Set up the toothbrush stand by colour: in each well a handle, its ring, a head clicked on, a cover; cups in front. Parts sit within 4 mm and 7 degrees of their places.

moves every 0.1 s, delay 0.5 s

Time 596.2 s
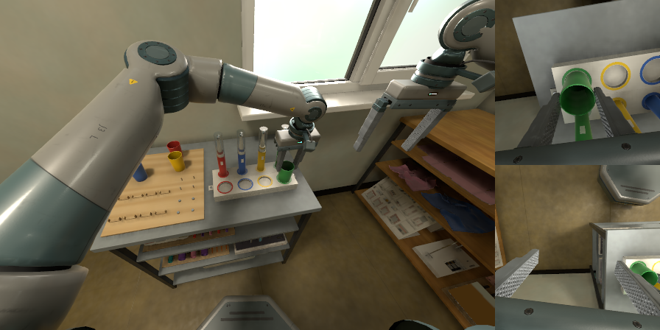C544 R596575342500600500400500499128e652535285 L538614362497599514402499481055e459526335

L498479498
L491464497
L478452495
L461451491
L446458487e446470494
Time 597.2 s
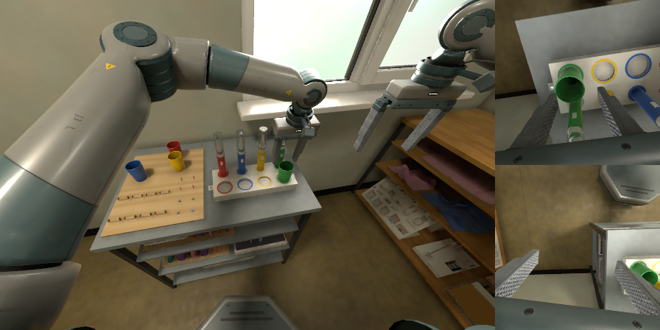C544 R596575342500600500400500499128e652535285 L530600360497599514402500481067e448516333

L424500487e430502483
L424501491e430505480
L424500496e431508477
L425501502e434510474
L425501509e438513472
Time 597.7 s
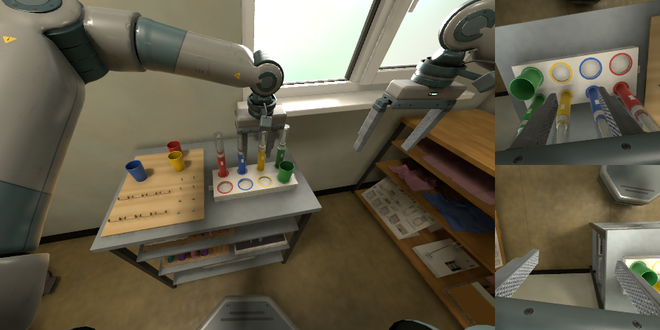C544 R596575342500600500400500499128e653535285 L499593353498599514402500481067e419510328

L427501517e445515473
L430500525e452517475
L434500533e461517479
L438501540e471517485
L442504546e479517490
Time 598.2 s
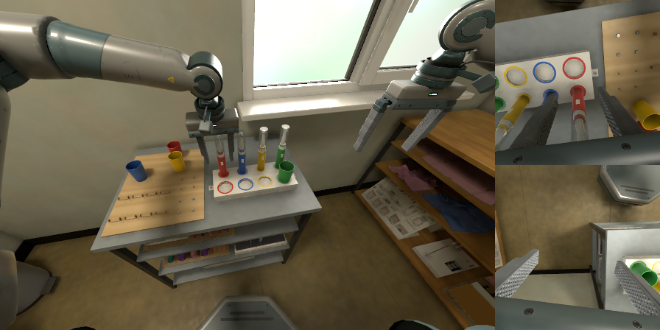C544 R596575342500600500400500499128e653535285 L472594352498599514402500481067e390513318

L444509548e485518495
L449520545e490521500
L455533540e493525504
L467540529e496526506
L481540517e498523506
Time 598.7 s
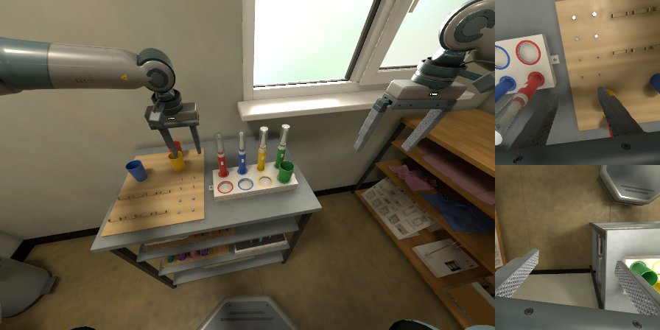C544 R596575342500600500400500499128e653535285 L442595367498599513402500481067e374520310

L492530507
L498517502
hold
hold
hold
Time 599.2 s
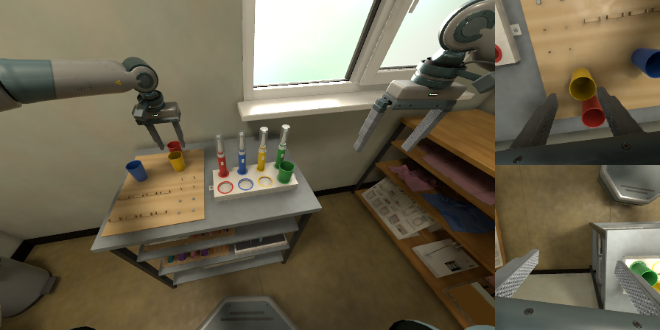C544 R596575342500600500400500499128e653535285 L426606381497599513402500481067e371529310

hold
hold
hold
L501499498
hold
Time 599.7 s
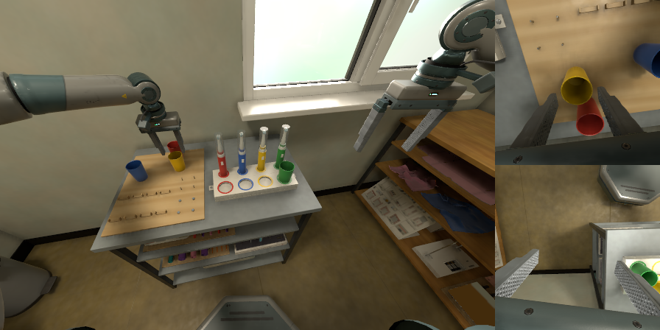C544 R596575342500600500400500499128e653535285 L425612383497599514402499481067e370531311

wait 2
L499507499
L499514499
L499520499
L499519499
L499513499
L500507499
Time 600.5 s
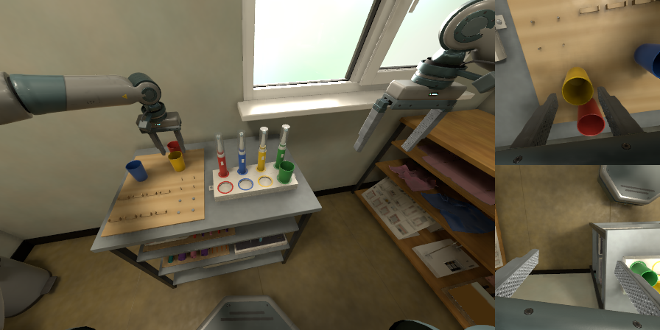C544 R596575342500600500400500499128e653535285 L425612383497599514402499481067e370531311

hold
hold
hold
L499499499500500500485
hold
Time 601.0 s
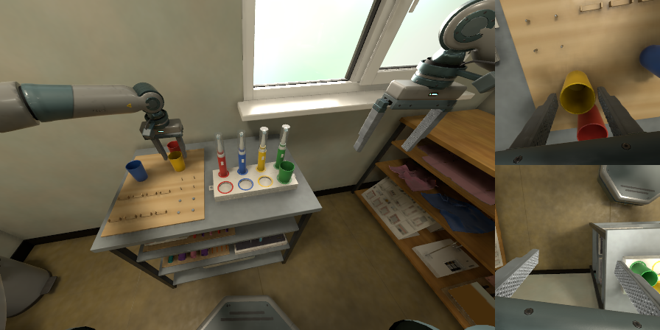C544 R596575342500600500400500499128e653535285 L425619383497599513402499481067e370535312

hold
hold
L501492498500500500496
L502481497
L510470488
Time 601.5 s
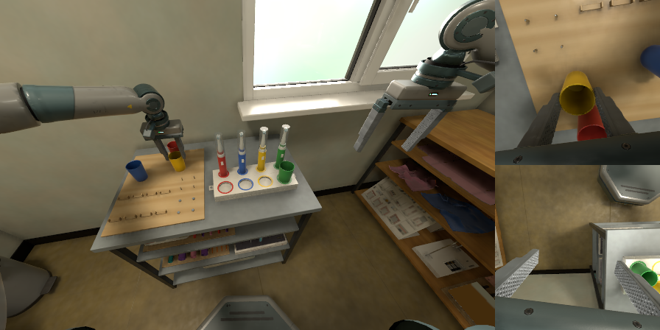C544 R596575342500600500400500499128e653535285 L425619383497599513402499481055e370535312

L522465474e501480495
L535469460e503478496
L544477450e506479499
L549486447e510482503
L552492447e515484508
L555495451e524486515
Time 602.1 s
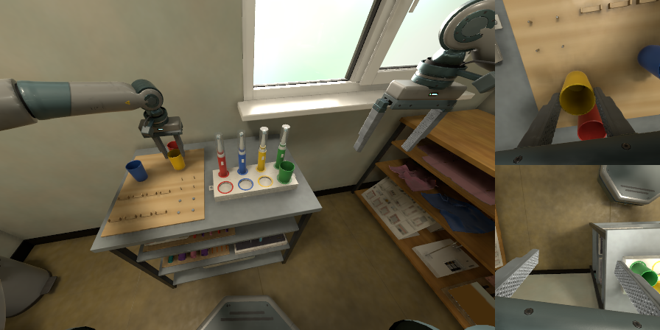C544 R596575342500600500400500499128e653535285 L426613381497599514402500481055e370531310

L560496457e533485521
L566496466e545486528
L570495475e554487531
L573495486500500499500e561489532
L573495495e566493531
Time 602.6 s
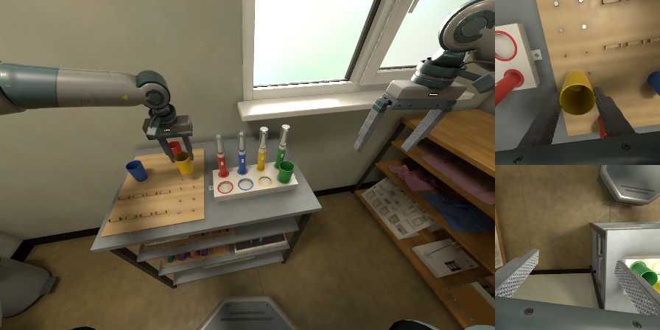C544 R596575342500600500400500499128e653535285 L445605361497599514402499481055e375523312

L573495503e568494528
L573495508e569498525
L573496513e570500522
L572498514e571504519
L569503515e568508516
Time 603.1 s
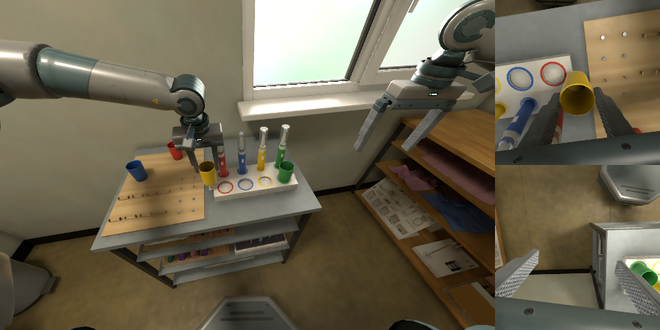C544 R596575342500600500400500499128e653535285 L472604350496599514402499481055e397517324

L563510513e563513513
L549517510
L530522506
L513520503
L503513501
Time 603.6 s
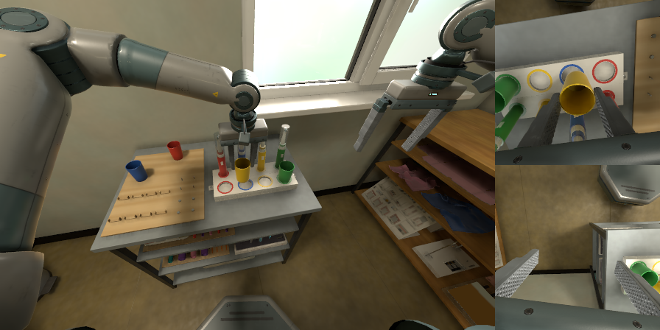C544 R596575342500600500400500499128e653535285 L502603354496599513402499481055e426517332

L499505500
hold
hold
hold
hold
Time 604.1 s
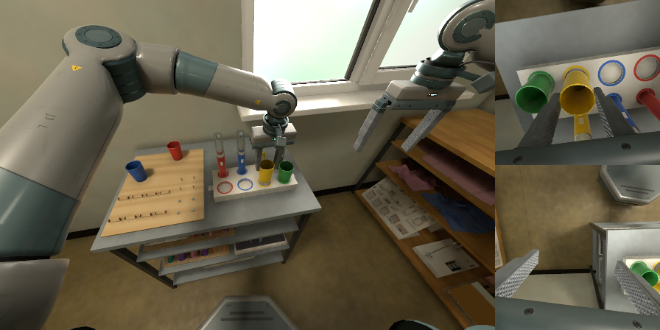C544 R596575342500600500400500499128e652535285 L518610358497599514402500481055e439522335

hold
L498499499
hold
L498499499
hold
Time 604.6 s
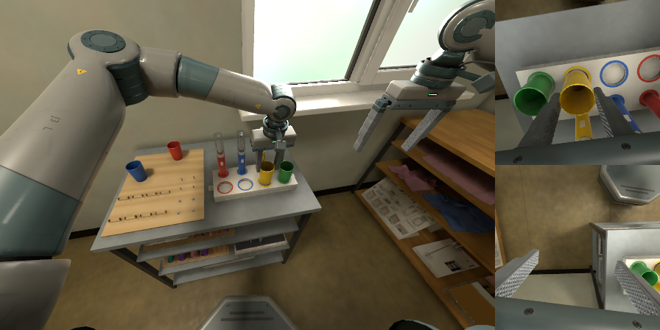C544 R596575342500600500400500499128e653535285 L518611358497599514402500481055e439523336

hold
L499503499
L499507498
L499510498
L499510498
L499507499
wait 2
L499501499500500500512
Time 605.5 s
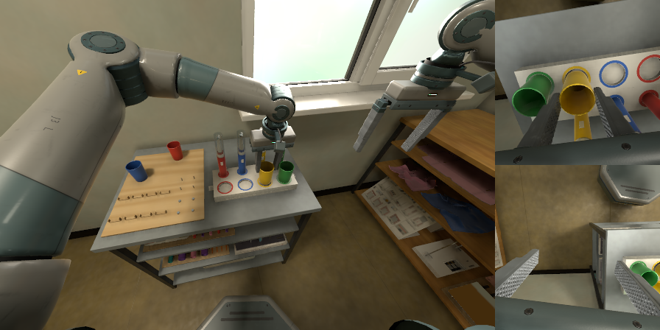C544 R596575342500600500400500499128e653535285 L518613358497599514402500481055e439524336

hold
hold
hold
L499496499
L499486498
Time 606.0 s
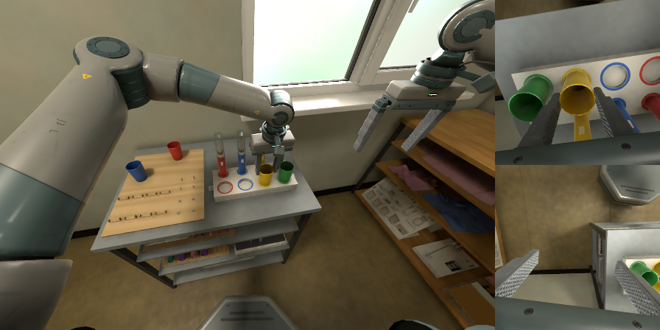C544 R596575342500600500400500499128e653535285 L518615358497599514402500481055e439525336

L497473498
L490457495
L479448491
L463452483e462470486
L448464478e449475484
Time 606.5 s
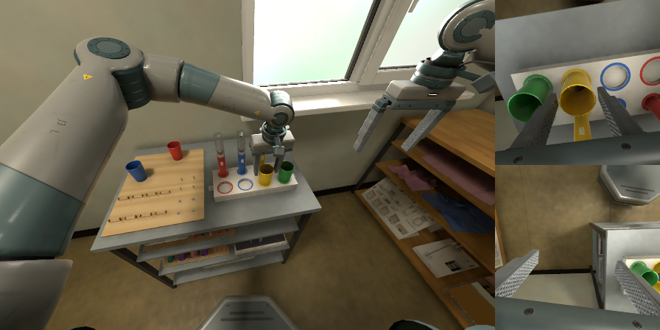C544 R596575342500600500400500499128e652535285 L518614358497599514402500481067e439525336

L438481475e440484483
L432493476e435494483
L429502481e433501482
L427504488e432506479
L426505495e433511477
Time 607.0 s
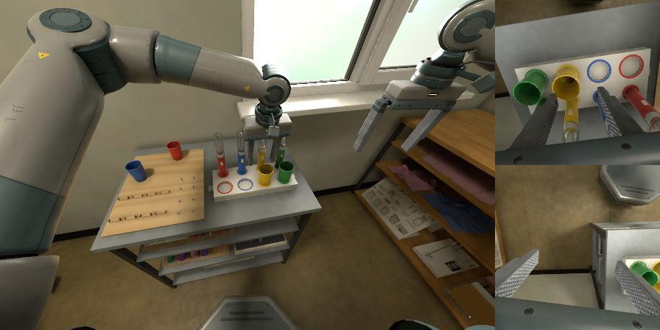C544 R596575342500600500400500499128e652535285 L508597354497599514402500481067e427514332

L426505501e434512473
L426505505
L427504509
L428504512
L428504515e449518467
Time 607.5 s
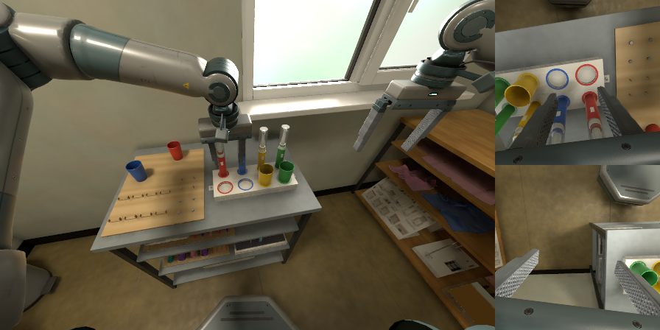C544 R596575342500600500400500499128e653535285 L477596347498599514402500481067e399513323

L428504517e453518466
L428504518e458517466
L429504517e462518467
L429504518e466518468
L429504518e471516470
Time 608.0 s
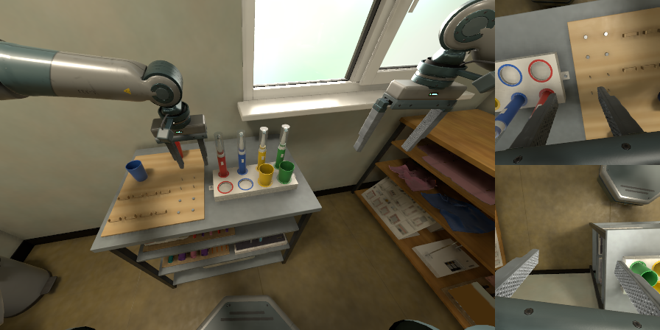C544 R596575342500600500400500499128e653535285 L451598351498599514402500481067e374520310

L429505518
L429507518
L430509517
L434515516
L442519514
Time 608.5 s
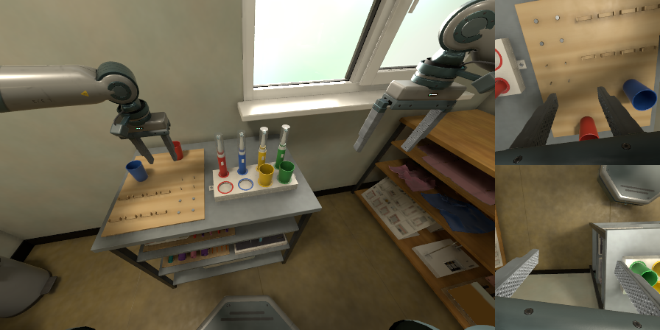C544 R596575342500600500400500499128e653535285 L421600359498599514402500481067e358527296

L459524510e493511492
L477524506e497509498
L491517502
hold
L500502499
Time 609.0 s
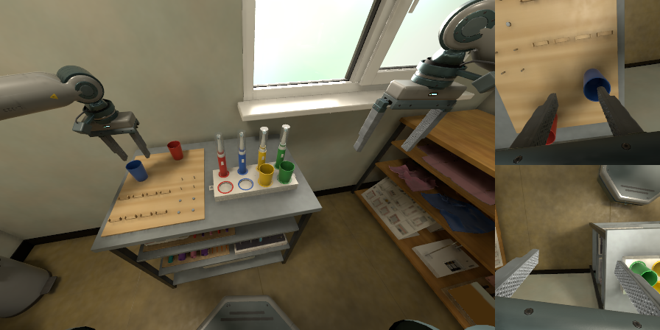C544 R596575342500600500400500499128e653535285 L394605367498599513402500481067e349535286

hold
hold
hold
hold
L502499499
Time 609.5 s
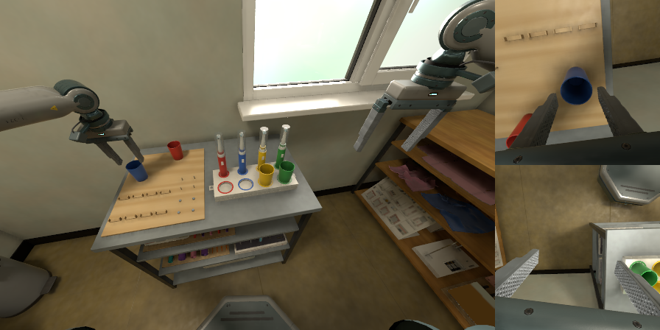C544 R596575342500600500400500499128e653535285 L388612368497599514402500481067e348537285

hold
hold
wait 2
L500506499
L500514499
L500519499
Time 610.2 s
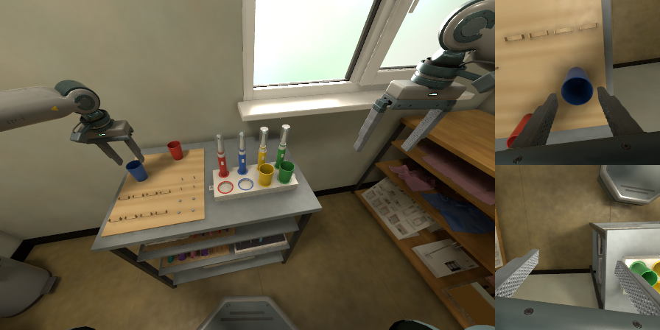C544 R596575342500600500400500499128e653535285 L388612368497599514402500481067e348537285

L500519499
L500513499
L500507499
hold
hold
hold
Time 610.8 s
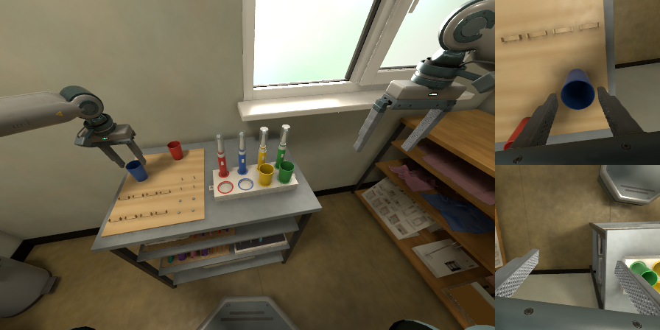C544 R596575342500600500400500499128e653535285 L388617368497599514402500481067e348539286

L500499499500500500485
hold
hold
hold
L502494499
L505484498500500500495
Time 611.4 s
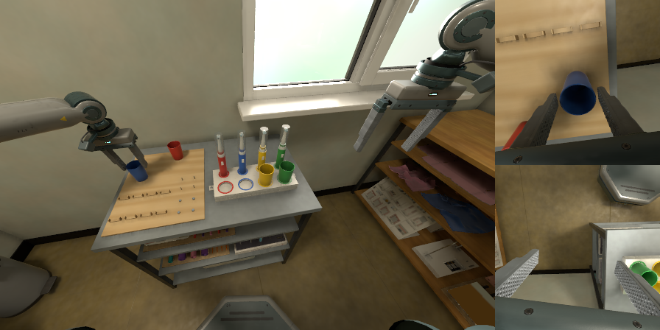C544 R596575342500600500400500499128e653535285 L388619368497599514402500481067e348540286

L516476495
L533473490e508485509
L549476486e512484515
L561481483e516483520
L566486481e520484525
L567490481e523485528
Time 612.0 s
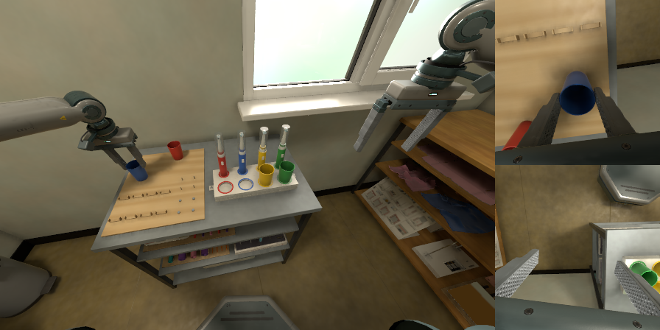C544 R596575342500600500400500499128e653535285 L390616368497599514402500481056e349539286

L567492481e527484531
L568493482
L569493484
L569493485
L569494488e543485538
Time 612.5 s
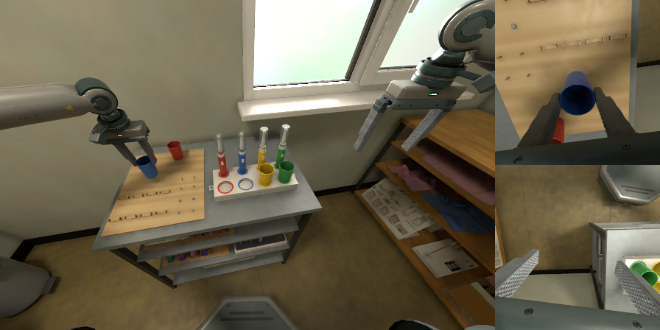C544 R596575342500600500400500499128e653535285 L413608362497599514402499481056e355532293

L569493489e548484538
L569493492e553485538
L570493494e557487537
L570494497e559489535
L570494499e561491532
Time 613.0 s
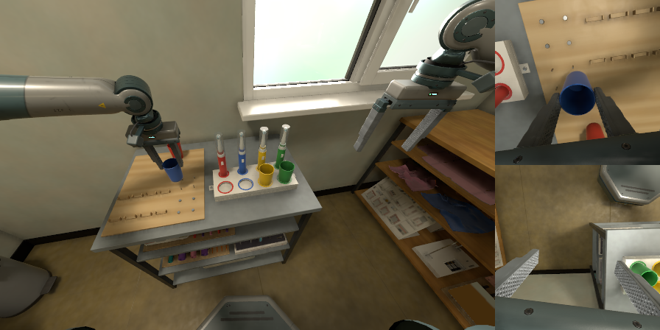C544 R596575342500600500400500499128e653535285 L438606356497599514402499481056e369525307

L570495500e563492529
L570497500
L566502500
L559510500
L545517500
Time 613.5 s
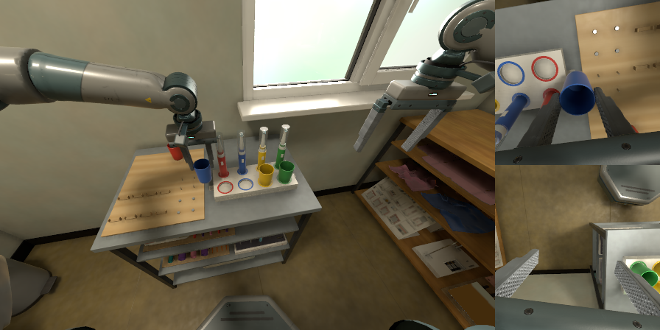C544 R596575342500600500400500499128e653535285 L467604354496599514402499481056e392519322

L526522500
L511519500
L502513499
hold
hold
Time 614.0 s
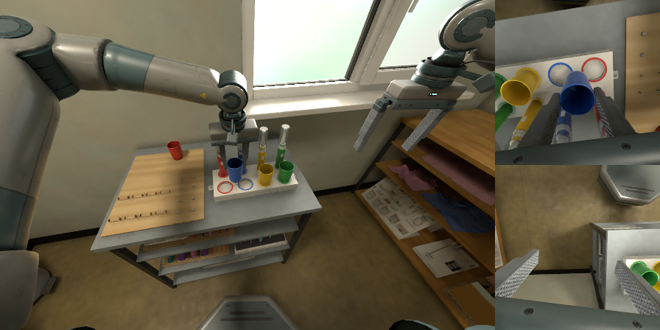C544 R596575342500600500400500499128e653535285 L494604354496599513402499481056e416519332

hold
hold
hold
hold
L498499499
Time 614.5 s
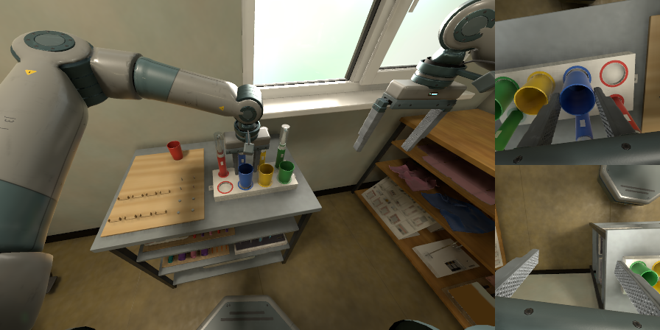C544 R596575342500600500400500499128e653535285 L499611354497599514402500481056e420523333

L497499499
hold
hold
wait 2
L500503499
L500507498
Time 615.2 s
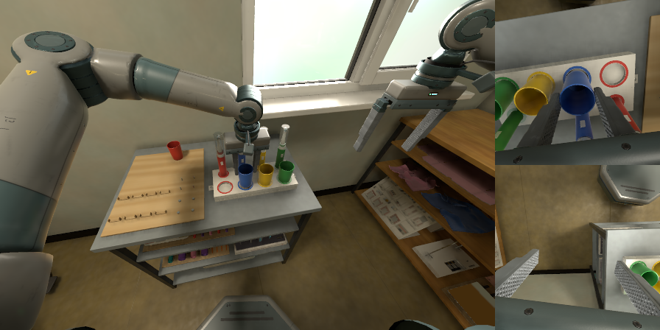C544 R596575342500600500400500499128e653535285 L499611354497599514402500481056e419523333

L500511498
L499511498e503505502
L499507499
hold
hold
hold
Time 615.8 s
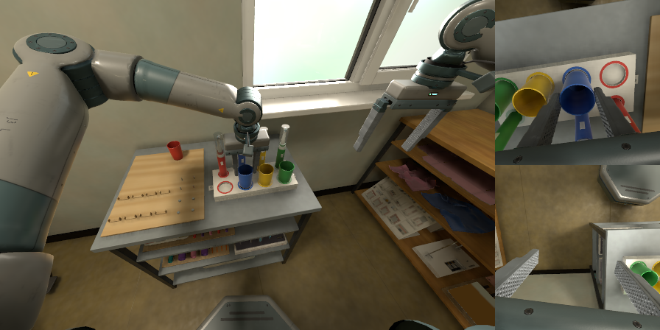C544 R596575342500600500400500499128e653535285 L499613354497599514402500481056e419524334

L499501499500500500511
hold
L499498499
L499487499
L498475499
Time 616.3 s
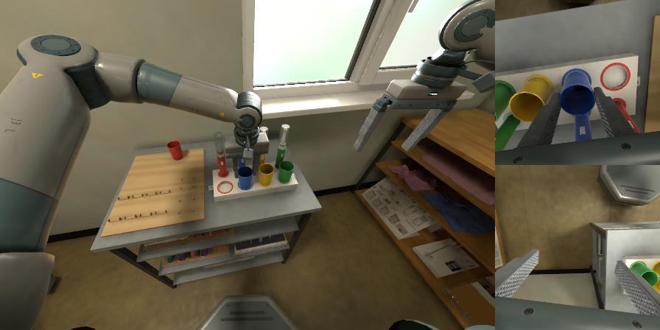C544 R596575342500600500400500499128e653535285 L499614354497599514402500481056e420524334

L492459498
L482451495
L465453492
L451465490e452482478
L439482490e443492476
